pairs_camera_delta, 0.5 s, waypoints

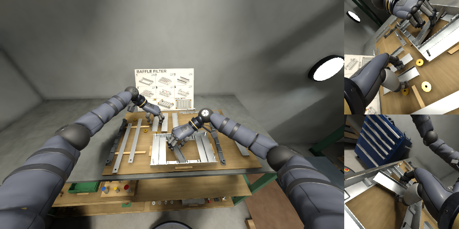R 19 169 589, -31 80 52, -85 0 -52, 30, tips 15 23 124, 23 68 125, 6 68 125, -10 40 64, -21 39 57. L -106 49 709, 0 76 65, -100 -2 1, 42, tips 15 -19 125, 24 -75 126, 6 -75 125, -10 -40 66, -22 -39 60. Base. Camera 1400, 0 -76 -65

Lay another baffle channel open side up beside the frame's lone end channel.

R: position x=+0 y=-21 z=-18 rotation rx=+0.0 ry=-0.3 rz=-0.2 grip=-15 thumb thumb_x=+3 thumb_y=+30 thumb_z=-11 index index_x=-2 index_y=-17 index_z=-5 middle middle_x=-1 middle_y=-13 middle_z=-5 ring ring_x=+0 ring_y=+0 ring_z=-5 little little_x=+0 little_y=+0 little_z=-4 | L: position x=+0 y=+0 z=+0 rotation rx=+0.0 ry=+0.0 rz=-0.1 grip=-1 thumb thumb_x=+0 thumb_y=+0 thumb_z=+0 index index_x=+0 index_y=+0 index_z=+0 middle middle_x=+0 middle_y=+0 middle_z=+0 ring ring_x=+0 ring_y=+0 ring_z=-1 little little_x=+0 little_y=+0 little_z=+0 | base forward=+0 left=+0 turn_left=+0.0
